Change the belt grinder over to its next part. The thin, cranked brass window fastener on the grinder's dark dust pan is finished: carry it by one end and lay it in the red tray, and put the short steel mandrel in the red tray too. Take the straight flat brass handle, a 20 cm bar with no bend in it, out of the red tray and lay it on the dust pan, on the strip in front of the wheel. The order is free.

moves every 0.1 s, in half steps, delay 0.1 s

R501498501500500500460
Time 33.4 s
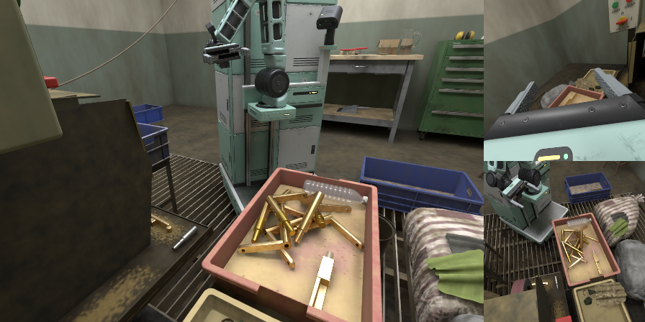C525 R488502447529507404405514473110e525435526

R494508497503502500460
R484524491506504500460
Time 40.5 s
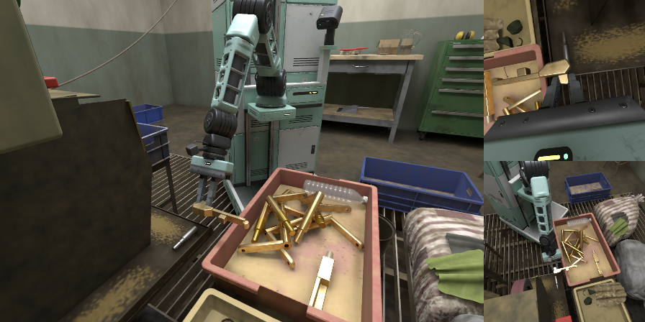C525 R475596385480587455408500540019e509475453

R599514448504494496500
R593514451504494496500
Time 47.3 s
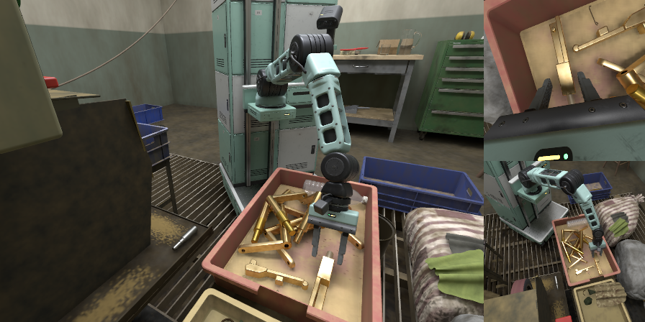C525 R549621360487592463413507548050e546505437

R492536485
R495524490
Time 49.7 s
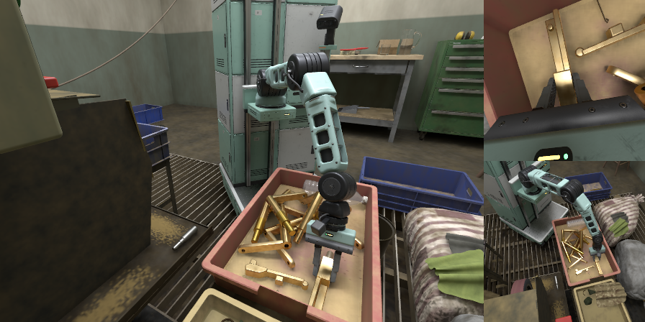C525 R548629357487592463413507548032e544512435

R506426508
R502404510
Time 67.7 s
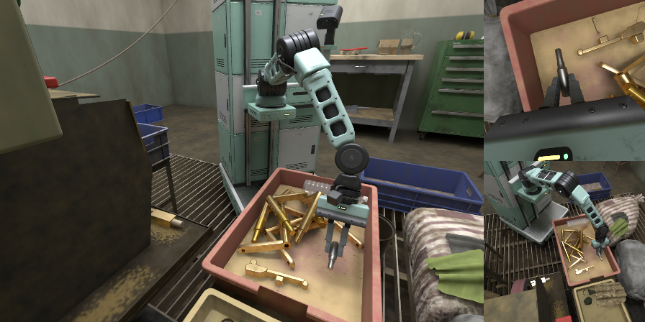C525 R552612360482591462410500545018e537500438

hold
hold
hold
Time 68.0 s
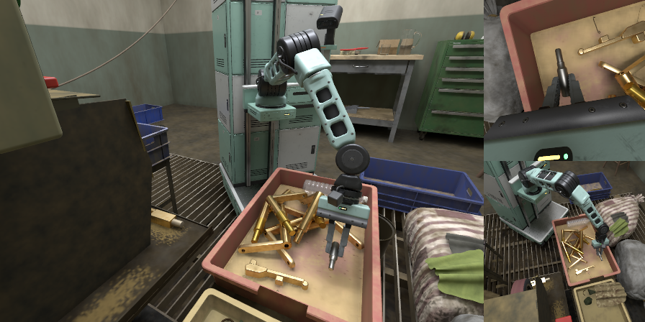C525 R552612360482591462410500545018e537499438

hold
hold
hold
R499498501
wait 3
R500512500
R500530500
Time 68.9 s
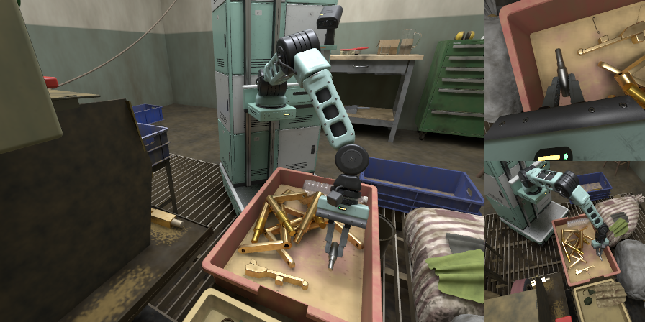C525 R552612360482591462410500545018e537500437

R501552501
R500558500
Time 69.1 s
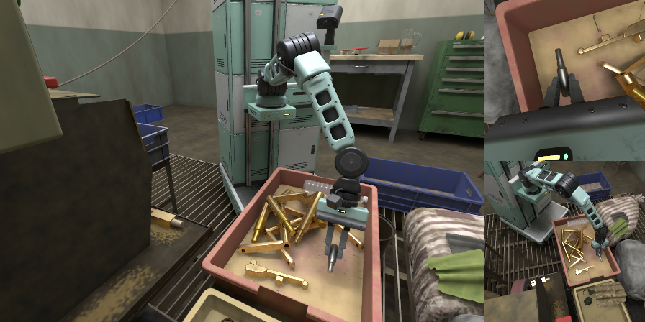C525 R552618360482591462411500545018e538504436

R500558500
R500548500
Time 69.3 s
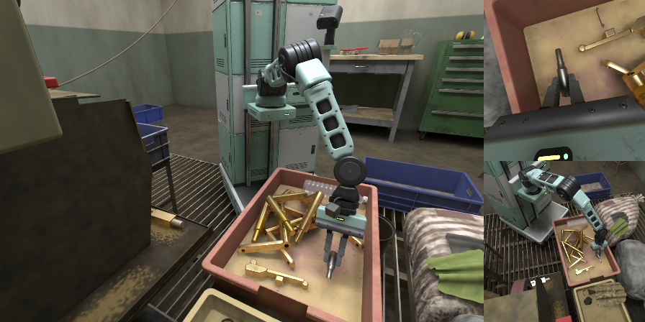C525 R552623360482591462410500545018e539509435

R501534501
R501522501
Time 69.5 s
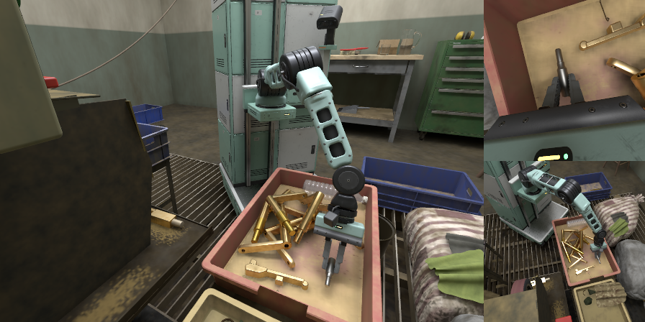C525 R552628360482591462411500545018e540512435

R500510500
R500506500500500500516
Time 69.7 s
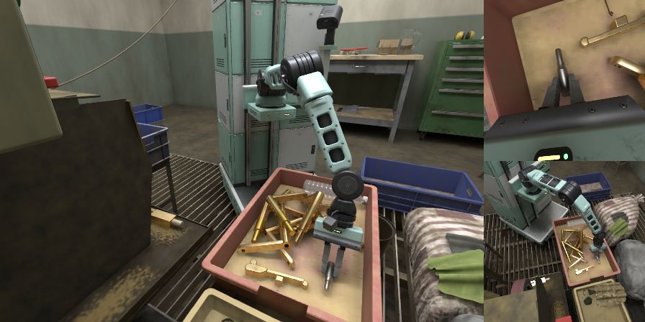C525 R552630359482591462410500544018e540514434

R499502501
R500500503
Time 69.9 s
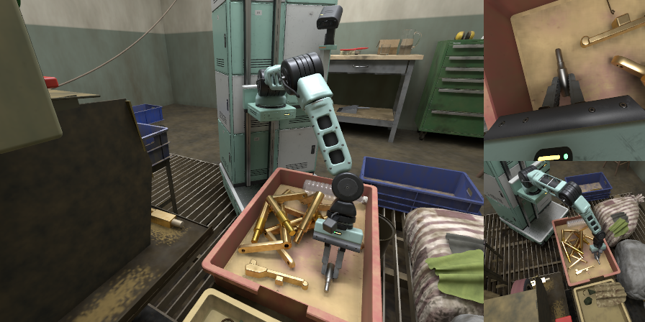C525 R552631359482591462410500544018e540514434

hold
hold
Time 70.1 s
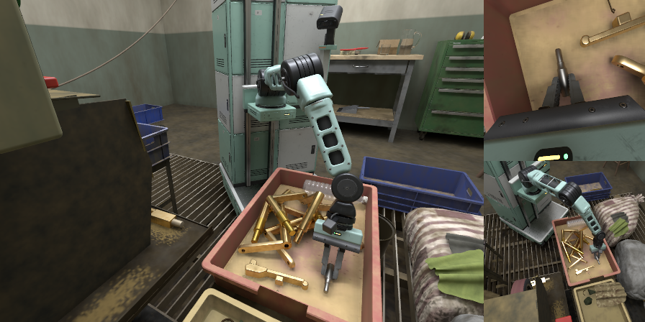C525 R552631360482591462410500544034e540514434

hold
hold
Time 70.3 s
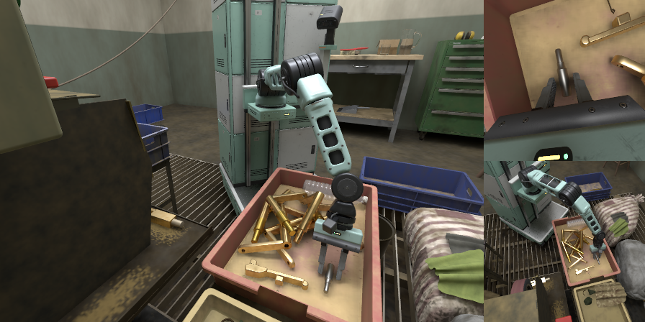C525 R552631360482591462410500544034e540514434

hold
R503480508
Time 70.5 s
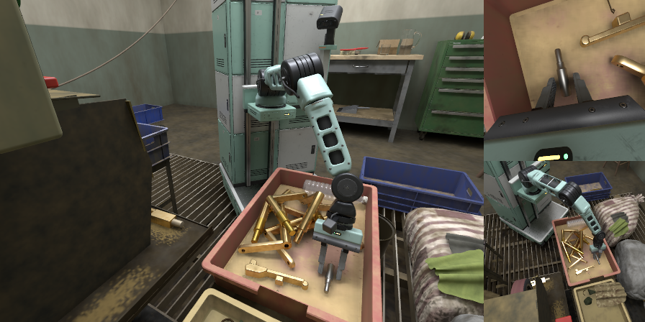C525 R552631360482591462410500544034e540514434

R508460515499500501536
R513430524
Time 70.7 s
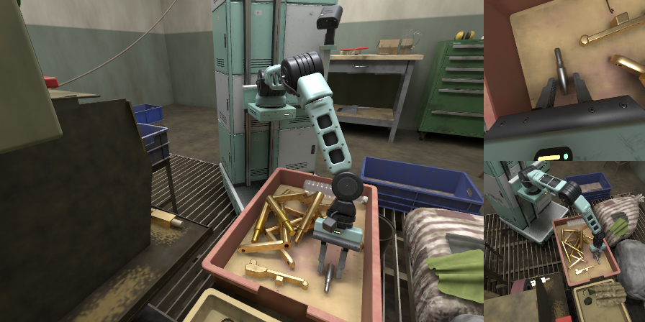C525 R553627361481591462410500545034e541510435

R516414529
R515394531
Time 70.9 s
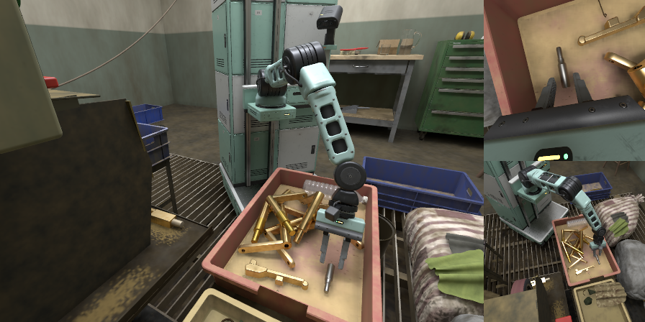C525 R554620364481590462410500544041e541502437

R515386531
R512392525
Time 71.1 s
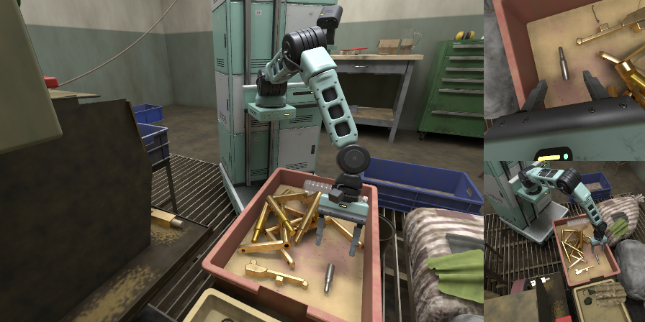C525 R556608367481590461410500544070e541492441

R511408521
R508434515
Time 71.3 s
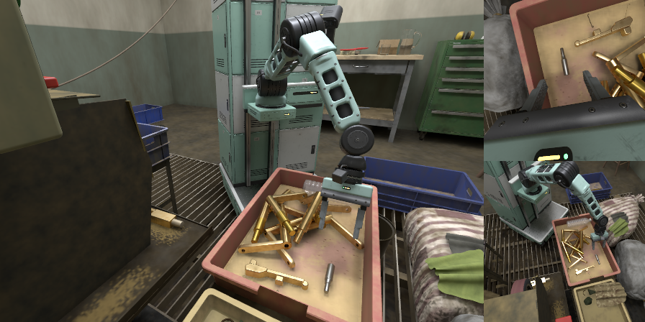C525 R557597369481590462410500544070e539485444

R505456510
R502478507
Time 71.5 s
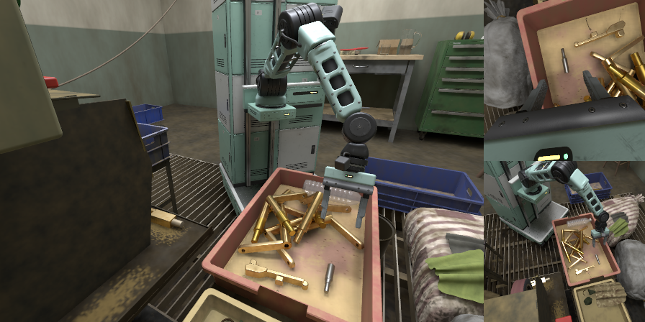C525 R557594370481590462410500544070e538482446

hold
hold
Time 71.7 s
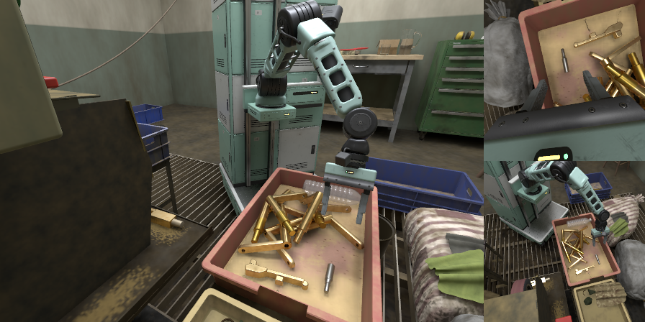C525 R557593370481590462410500544070e538481446

hold
hold
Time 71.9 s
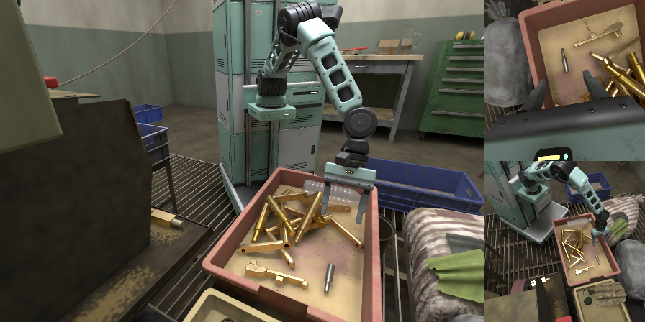C525 R557594370481590462410500544070e538481446

hold
hold
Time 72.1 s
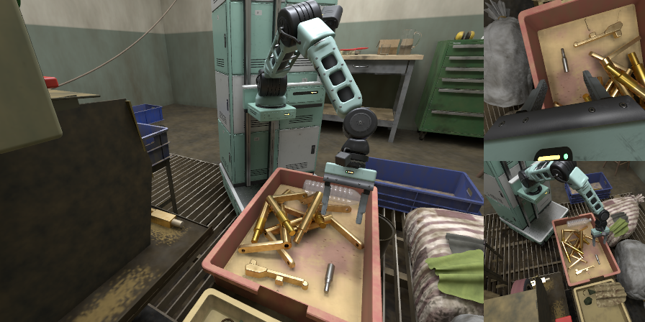C525 R557594370481590462410500544070e538481446

hold
hold
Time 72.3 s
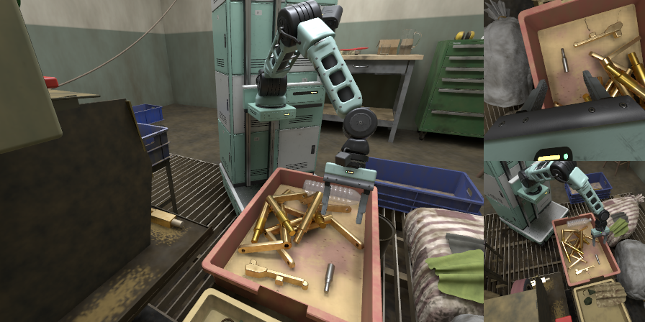C525 R557594370481590462410500544070e538481446

hold
hold
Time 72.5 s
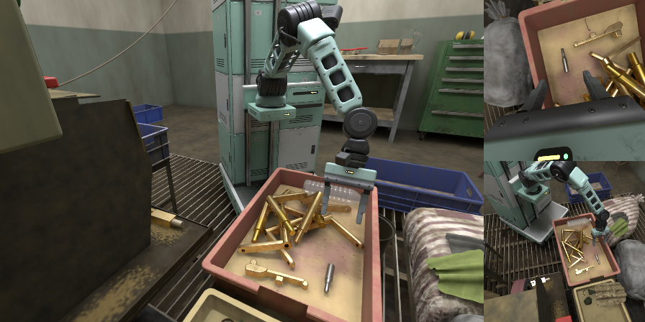C525 R557594370481590462410500544070e538481446

done
